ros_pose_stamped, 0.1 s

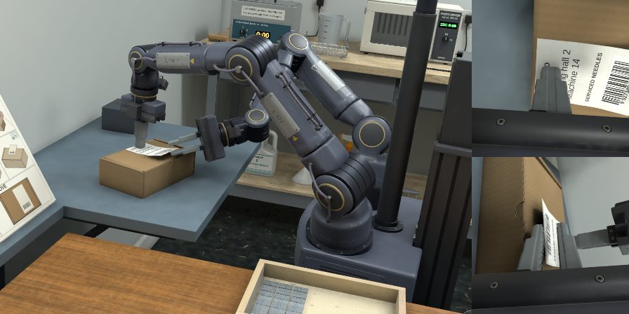R 506 143 93, 76 59 -26, 37 -6 93, 14. L 606 138 83, 4 -1 -100, -99 17 -4, 0. Base. Camera -130 1496 617, 31 -89 -34, -93 -36 9
right_pose: {position: {x: 0.5063, y: 0.1434, z: 0.0926}, orientation: {x: 0.447, y: 0.658, z: 0.576, w: 0.189}}
right_gripper: {position: 0.0141}
left_pose: {position: {x: 0.6058, y: 0.1378, z: 0.0832}, orientation: {x: -0.646, y: 0.763, z: -0.014, w: 0.012}}
left_gripper: {position: 0.0000}
base: {forward: 0.0000, left: 0.0000, turn_left: 0.000}

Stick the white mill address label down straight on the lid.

right_pose: {position: {x: 0.4916, y: 0.1312, z: 0.0965}, orientation: {x: 0.447, y: 0.658, z: 0.576, w: 0.189}}
left_pose: {position: {x: 0.6057, y: 0.1384, z: 0.0780}, orientation: {x: -0.646, y: 0.763, z: -0.012, w: 0.012}}
